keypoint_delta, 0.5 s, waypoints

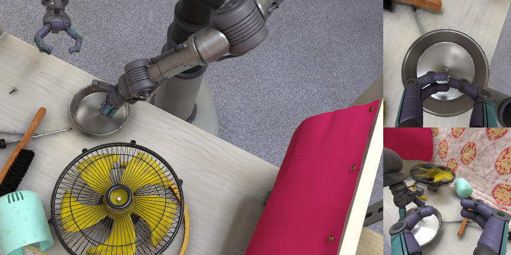R -163 730 513, 21 19 -96, -94 -22 -25, 33, tips 0 -23 84, 8 22 85, -8 22 85. L -73 860 468, -46 89 7, 13 -1 99, 0, tips 0 7 84, 8 -5 85, -8 -1 84. Camera 913, 14 89 44, 99 -15 0

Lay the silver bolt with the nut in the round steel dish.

R500500500t500500500i500500500m500500500 L499510501499500500497499500t500498498i500504498m500500500
